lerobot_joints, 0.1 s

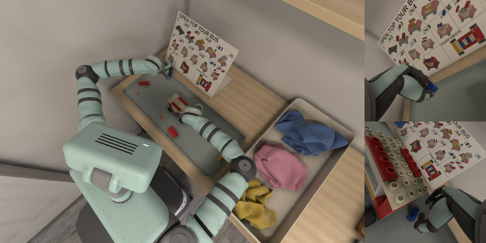R joints 101 23 -83 91 75 -82 103, 534 111 52, 0 0 -100, 94 34 0, 14, tips 14 21 90, 14 59 92, 5 37 62. L joints 66 86 -49 109 83 -85 91, 575 374 115, 0 0 -100, -93 -35 0, 11, tips 13 -28 104, 20 -52 105, 5 -51 105. Torso joints 154. Base. Camera 227 -146 897, 24 31 -92, 72 -69 -4
{"right_j1.pos": 101.2, "right_j2.pos": 23.0, "right_j3.pos": -83.0, "right_j4.pos": 90.8, "right_j5.pos": 74.9, "right_j6.pos": -82.4, "right_j7.pos": 102.9, "right_grip.pos": 18, "right_thumb_x.pos": 14.1, "right_thumb_y.pos": 20.5, "right_thumb_z.pos": 90.2, "right_index_x.pos": 14.0, "right_index_y.pos": 58.6, "right_index_z.pos": 91.9, "right_middle_x.pos": 5.3, "right_middle_y.pos": 36.6, "right_middle_z.pos": 62.1, "left_j1.pos": 66.0, "left_j2.pos": 86.0, "left_j3.pos": -48.9, "left_j4.pos": 108.6, "left_j5.pos": 83.4, "left_j6.pos": -84.6, "left_j7.pos": 90.6, "left_grip.pos": 13, "left_thumb_x.pos": 13.3, "left_thumb_y.pos": -28.2, "left_thumb_z.pos": 104.4, "left_index_x.pos": 19.8, "left_index_y.pos": -52.0, "left_index_z.pos": 105.0, "left_middle_x.pos": 4.9, "left_middle_y.pos": -51.2, "left_middle_z.pos": 105.3, "t1.pos": 154.2, "forward.pos": 0.0, "left.pos": 0.0, "turn_left.pos": 0.0}

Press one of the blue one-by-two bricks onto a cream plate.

{"right_j1.pos": 101.2, "right_j2.pos": 23.0, "right_j3.pos": -83.0, "right_j4.pos": 90.8, "right_j5.pos": 74.9, "right_j6.pos": -82.4, "right_j7.pos": 102.9, "right_grip.pos": 18, "right_thumb_x.pos": 14.1, "right_thumb_y.pos": 20.6, "right_thumb_z.pos": 90.2, "right_index_x.pos": 13.7, "right_index_y.pos": 58.9, "right_index_z.pos": 92.3, "right_middle_x.pos": 5.4, "right_middle_y.pos": 36.9, "right_middle_z.pos": 61.6, "left_j1.pos": 64.3, "left_j2.pos": 88.1, "left_j3.pos": -46.9, "left_j4.pos": 110.2, "left_j5.pos": 85.1, "left_j6.pos": -78.2, "left_j7.pos": 79.3, "left_grip.pos": 0, "left_thumb_x.pos": 14.4, "left_thumb_y.pos": -41.9, "left_thumb_z.pos": 100.0, "left_index_x.pos": 18.9, "left_index_y.pos": -45.5, "left_index_z.pos": 103.0, "left_middle_x.pos": 4.6, "left_middle_y.pos": -43.7, "left_middle_z.pos": 102.2, "t1.pos": 154.2, "forward.pos": 0.0, "left.pos": 0.0, "turn_left.pos": 0.0}
